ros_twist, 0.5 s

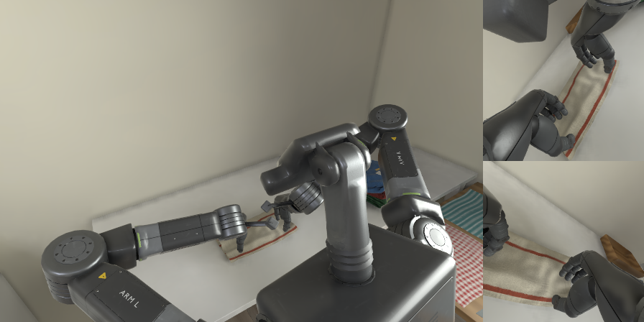R 441 -166 39, 5 -2 -100, 94 -33 6, 36, tips 15 21 124, 21 72 126, 4 72 125, -13 73 122, -28 75 109. L 450 -9 41, 5 -3 -100, -83 56 -6, 36, tips 15 -21 124, 21 -73 126, 4 -72 125, -12 -73 122, -28 -75 109. Base. Camera -58 285 675, 73 -45 -51, -55 -84 -5

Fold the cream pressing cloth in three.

right_twist: {linear: {x: -0.002, y: 0.000, z: -0.026}, angular: {x: -0.01, y: -0.01, z: 0.00}}
right_gripper: {position: 0.036}
right_thumb: {thumb_x: 0.000, thumb_y: 0.000, thumb_z: 0.000}
right_index: {index_x: 0.000, index_y: 0.000, index_z: 0.000}
right_middle: {middle_x: 0.000, middle_y: 0.000, middle_z: 0.000}
right_ring: {ring_x: 0.000, ring_y: 0.000, ring_z: 0.000}
right_little: {little_x: 0.000, little_y: 0.000, little_z: 0.000}
left_twist: {linear: {x: -0.001, y: 0.001, z: -0.028}, angular: {x: 0.00, y: 0.00, z: 0.00}}
left_gripper: {position: 0.036}
left_thumb: {thumb_x: 0.000, thumb_y: 0.000, thumb_z: 0.000}
left_index: {index_x: 0.000, index_y: 0.000, index_z: 0.000}
left_middle: {middle_x: 0.000, middle_y: 0.000, middle_z: 0.000}
left_ring: {ring_x: 0.000, ring_y: 0.000, ring_z: 0.000}
left_little: {little_x: 0.000, little_y: 0.000, little_z: 0.000}
cmd_vel: {linear: {x: 0.000, y: 0.000}, angular: {z: 0.000}}
